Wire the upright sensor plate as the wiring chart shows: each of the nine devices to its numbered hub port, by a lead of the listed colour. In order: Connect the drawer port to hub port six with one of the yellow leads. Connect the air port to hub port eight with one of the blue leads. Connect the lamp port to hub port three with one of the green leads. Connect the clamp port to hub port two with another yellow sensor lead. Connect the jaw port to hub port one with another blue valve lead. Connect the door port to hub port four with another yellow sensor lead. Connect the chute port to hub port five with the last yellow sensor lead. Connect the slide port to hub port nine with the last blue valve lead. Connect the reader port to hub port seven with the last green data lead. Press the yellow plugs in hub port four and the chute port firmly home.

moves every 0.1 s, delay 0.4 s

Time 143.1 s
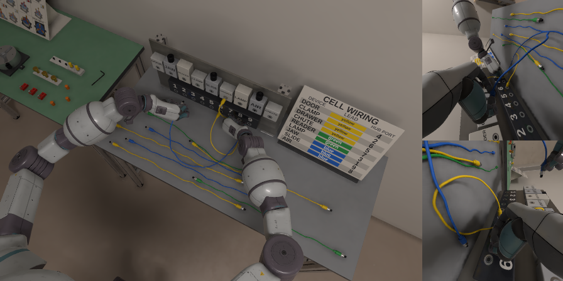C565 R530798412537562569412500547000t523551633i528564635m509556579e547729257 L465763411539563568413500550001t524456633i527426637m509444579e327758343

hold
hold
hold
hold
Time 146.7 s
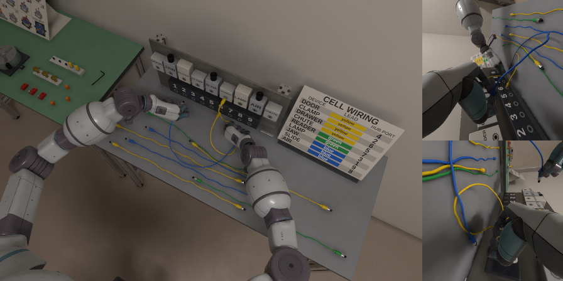C565 R533803403534561572411495546007t524539634i527579635m509555592e552739246 L465763411539563568413500550000t524456632i527427636m509444579e327758343

R500499500
hold
R500502501t500502500i500499500
R500509505
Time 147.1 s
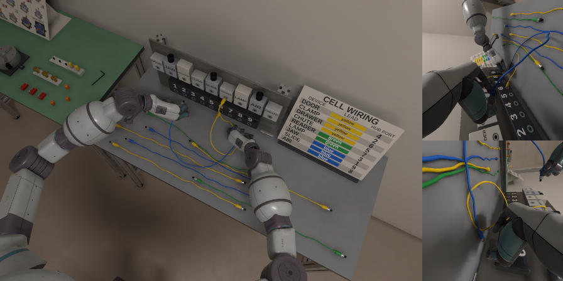C565 R535807402532561572411493546009t524537633i526579635m509554593e551744244 L465763411539563568413500550000t524456632i527427636m509444579e327758343

R499516509 Lt501494498
R499519510t500501500i500499500
R500514510500500500500t501504499i501496499m500500497e489512510
R500511506t501506498i501494498m500499496e492507507
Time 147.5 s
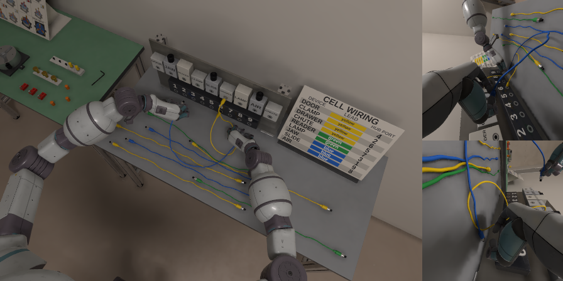C565 R536808402533561572411493546007t524539633i526578635m509554593e550745245 L465763411539562568413500550000t524456632i527427636m509444579e327758343

R501507502t500499500i500501500m500500501e496505503
R505506497i499503501e499505498
R511503494i499504502e502505494
R514500493e504503492
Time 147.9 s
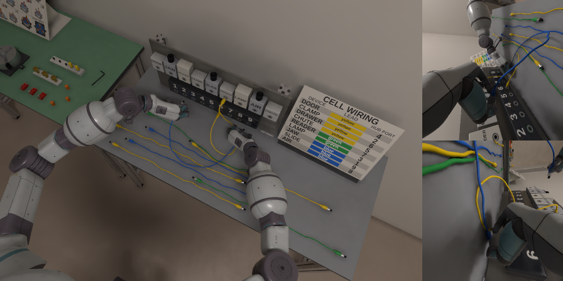C565 R535814406532561572411493545004t524541633i527576635m509554591e546751248 L465763411539563568413500550000t524456633i527427636m509444579e327758343

R513501493e503503493
R513500494e503503493
R514500493e503503493
R514502492e503503493
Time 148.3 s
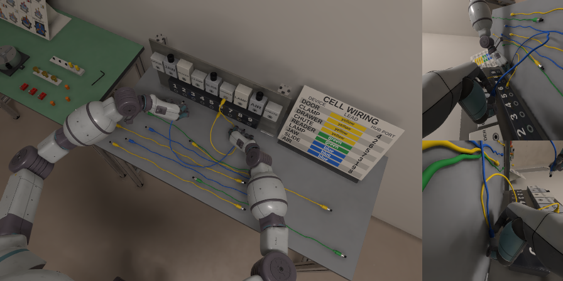C565 R538816405532561572411493546007t524539633i526578636m509554593e545753247 L465763411539563568413500550000t524456633i527427636m509444579e327758343

R514500493i500499499e503502493
R513501493e503502494
R512500494
R508497496
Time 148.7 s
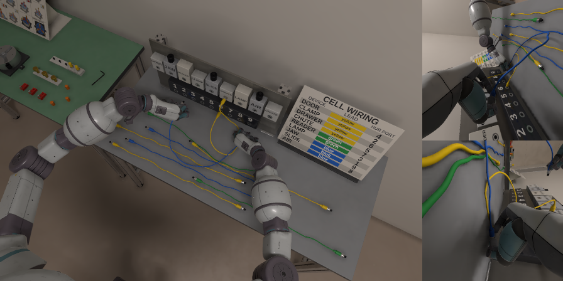C565 R543816402532561572411493546007t524539633i526578636m509554593e547754244 L465763411539563568413500550000t524456633i527427636m509444579e327758343

R502494497
R498488497i500499500
R497485497
R497483497
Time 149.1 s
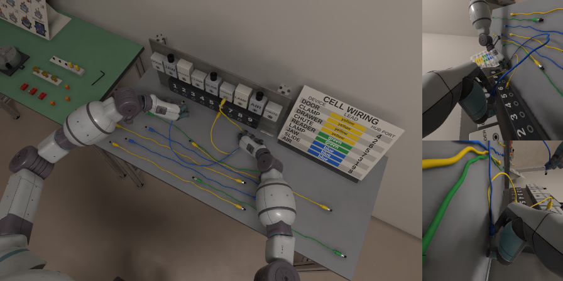C565 R549816399532561572411493546007t524539633i526578635m509554593e548755241 L465763411539562568413500550000t524456633i527427636m509444579e327758343

R497485497
R498489498
hold
hold
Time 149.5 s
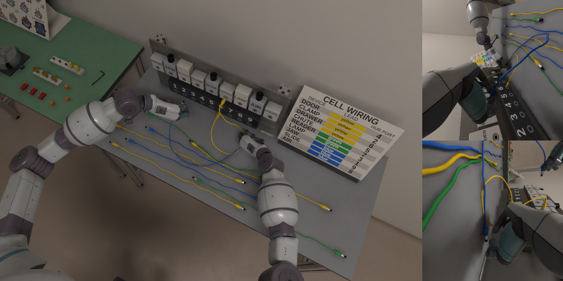C565 R548810397532561572411493546007t524539633i526577635m509554593e551751239 L465763411539562568413500550000t524456633i527427636m509444579e327758343

hold
hold
Re498504499
Re496512498
Re494518497
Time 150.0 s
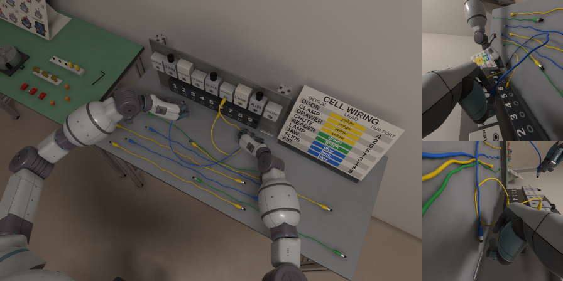C565 R547807397532561572411493546007t524539633i526577635m509554593e552749238 L465763411539563568413500550000t524456633i527427636m509444579e327758343

Re492521497
R500499501e491521498
Re490522498
Re489522498
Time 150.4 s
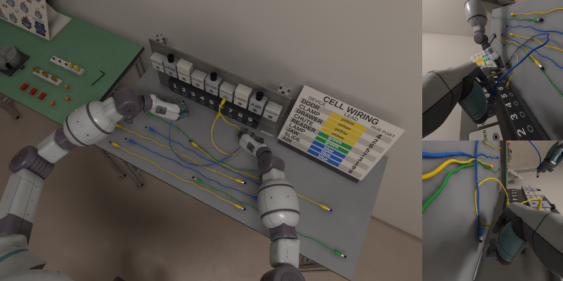C565 R547807397532561572411493545007t524539633i526577635m509554593e551751238 L465763411539563568413500550000t524456633i527427636m509444579e327758343

R500499500e488522499
R500500500500501500500e488521499
R498502499500507500500e492516496
R495501500500515499500
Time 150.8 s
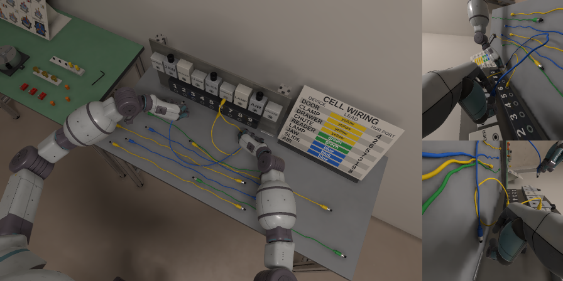C565 R547807397532561572411493545007t524539633i526577635m509554593e547762237 L465763411539563568413500550000t524456633i527427636m509444579e327758343

R494499499500518499500
R493498499501517500500
R492500500501517500500
R493500501500518500500
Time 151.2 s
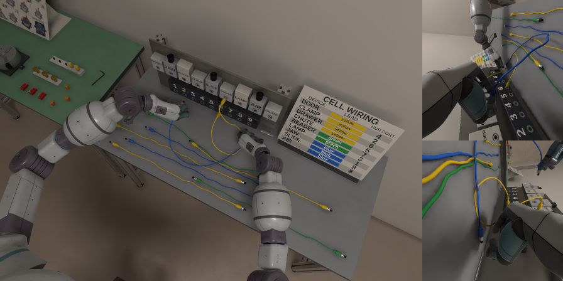C565 R547808397539562568416494554006t524539633i526577635m509554593e544768235 L465763411539562568413500550000t524456633i527427636m509444579e327758343

R496500500500514500500
R498499499501507499500
hold
hold
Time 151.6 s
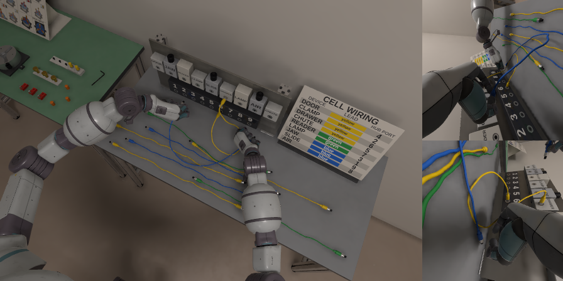C565 R545808396554562557432493573006t524539633i526577635m509554593e539775235 L465763411539563568413500550000t524456633i527427636m509444579e327758343

R502508502
R504517503500499500500
R505519502
R505514501500499500500
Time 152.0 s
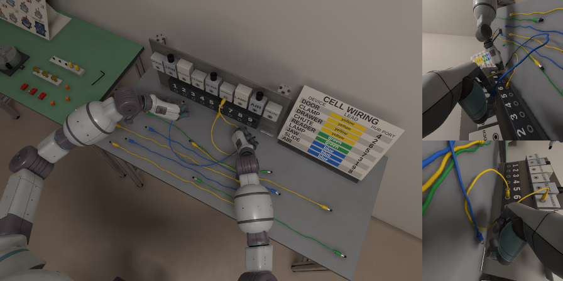C565 R545807396558561554437493577006t524539633i526577635m509554593e536778235 L465763411539562568413500550000t524456633i527427636m509444579e327758343

R503510501 Lt501495499i501507496
R502507500
R502504497
R505502493
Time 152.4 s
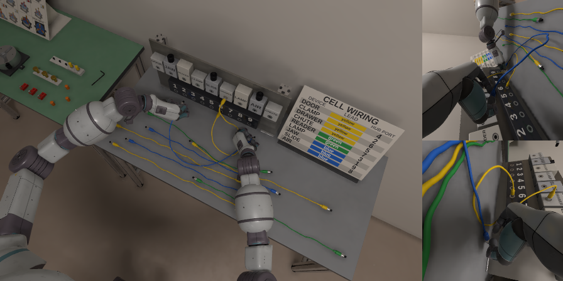C565 R546814397558561554436493576006t524539633i526577635m509554593e536779235 L465763411539563568413500550000t524456633i527427636m509444579e327758343

R507500492
R507500492
R506501492
R506501493
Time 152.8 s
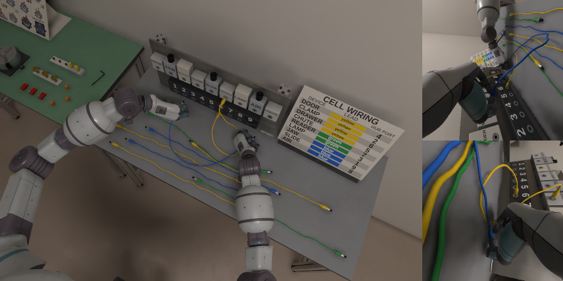C565 R547816396558561554436493576006t524539633i526577635m509554593e536779235 L465763411539563568413500550001t524457633i527427636m509444579e327758343

R504501496
R501502499
R499505502
R498507503
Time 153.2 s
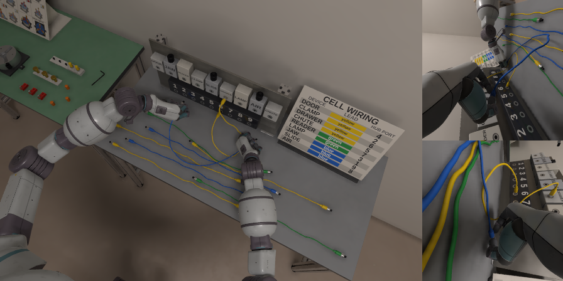C565 R550816392558561554436493576006t524539633i526577635m509554593e538778231 L465763411539563568413500550001t525457633i527427636m509444579e327758343

R498505502
R499504500t501500501
hold
hold
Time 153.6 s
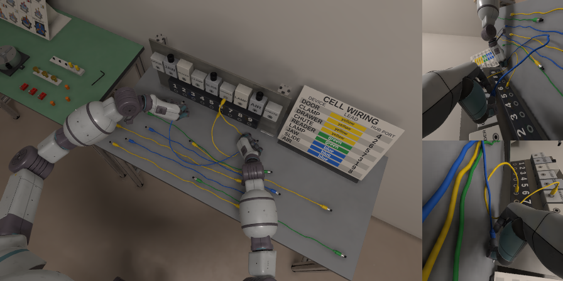C565 R550817392558561554436493576006t524539633i526577635m509554593e538779231 L465763411539563568413500550001t525457633i527427636m509444579e327758343

Rt501503500i500497500
Rt501505500i500495500
hold
Ri501495500
Rt501501499i501497498m500500499
Rt502506497i502492496m500500496
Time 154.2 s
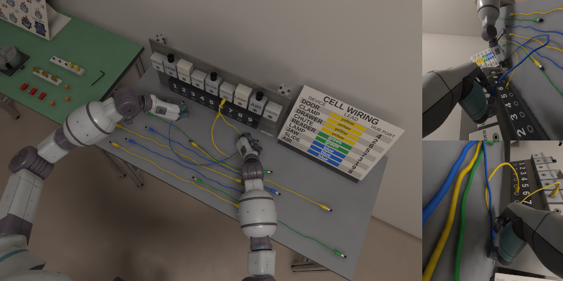C565 R550817392558561555436493576005t523540633i526576635m509554593e538779232 L465763411539562568413500550001t525457633i527427636m509444579e327758343

Rt502512494i503487493m500499496
Rt502513494i502486493m500500496
R501501499i502487494m500500496
R500496498m500500496
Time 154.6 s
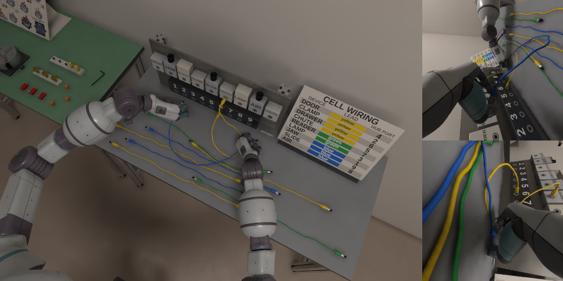C565 R550817393557561555436492576002t524543633i527575636m509554593e537779232 L465763411539562568413500550001t525457633i527427636m509444579e326758343

R498489498m500500496
R496482497t502509496i502490496m500500496
R494480496t501505498i501494498m500500496
R494481495m500500496
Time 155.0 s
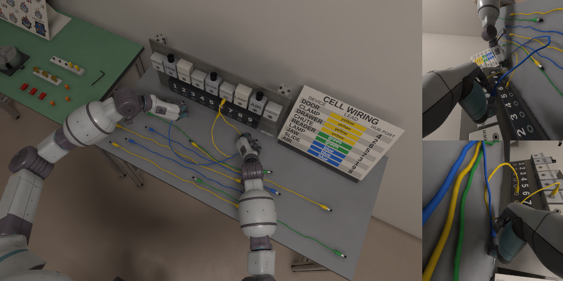C565 R550817392557561554436493576000t524544633i527573635m509554587e538779231 L465763411539563568413500550001t525457633i527427636m509444579e327758343

R495485496t501506497i501493497
Rm500501498
hold
hold
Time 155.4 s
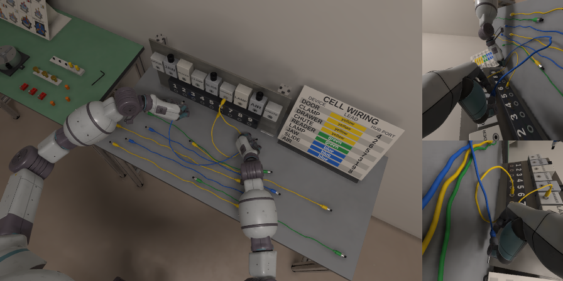C565 R548810391558561554436493576000t524543633i527573635m509554582e539778230 L465763411539562568413500550001t525457633i527427636m509444579e327758343

hold
hold
R492495500500497500500 Lt500494497
R484489501499494499500
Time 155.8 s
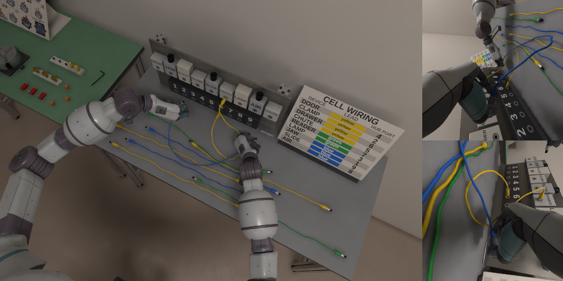C565 R547807390558561554436493576001t524543633i527573635m509555579e540777229 L465763411539563568413500550001t525457633i527427636m509444579e327758343

R476484502499490498500t501507497m500501499
R471482502498487498500
R469480504498485498500
R469481508498484498500t501509496i501492496
R474489517498485499500t502510496i502490496
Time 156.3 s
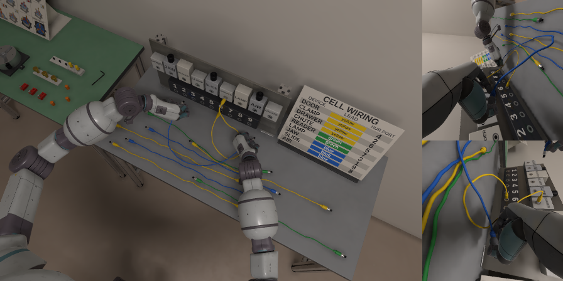C565 R543804391555561557431494572001t524543633i527573635m509555579e542774230 L465763411539562568413500550001t524456633i527427636m509444579e327758343

R481496525498486499500t502511495i502489495
R490502528499491500500t502513494i502488494
R498505525499496500500t502514493i502487492
R503507519
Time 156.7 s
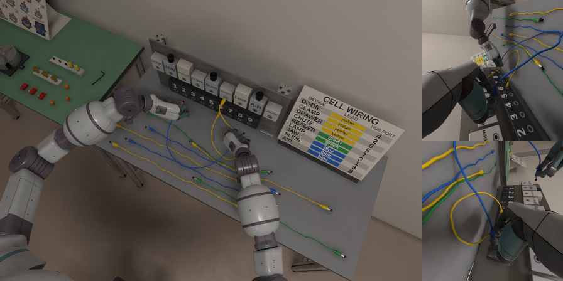C565 R531797393546560565419498559001t524543633i527573635m509556579e545767232 L465763411539562568413500550001t524456633i527427636m509444579e327758343

R504504513
R503502507t502513494i501488494
Rt501509496i500492496
Rt501507497i500493497
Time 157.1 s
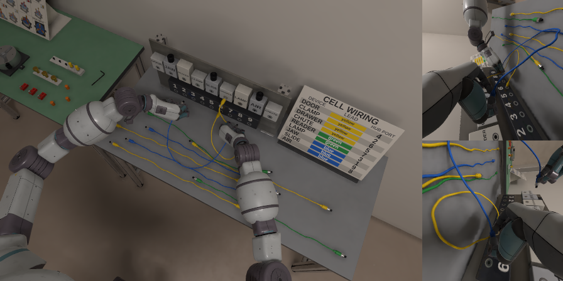C565 R526798403538561570412500547001t524543633i528572636m509556579e542762244 L465763411538563568413500550001t524456633i527427636m509444579e327758343

hold
hold
R501501502
R503501504
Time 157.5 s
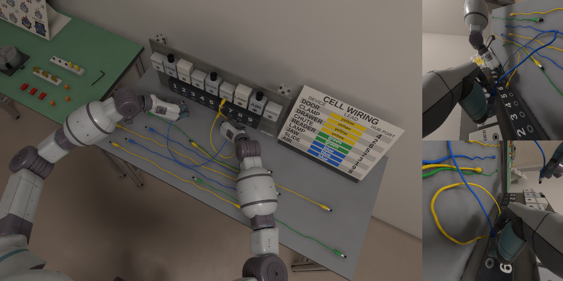C565 R527799407537561570412500547001t524543633i527572636m509556579e540762247 L465763411539563568413500550001t524456633i527427636m509444579e327758343

R503500505
R502500504
R501500503
R501500503
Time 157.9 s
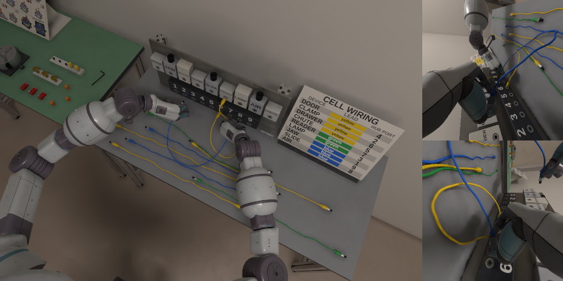C565 R527799407537561570412500547001t523543633i527572636m509556579e540762247 L465763411539563568413500550001t524456633i527427636m509444579e327758343

R502500503
hold
R501500502
R501500502
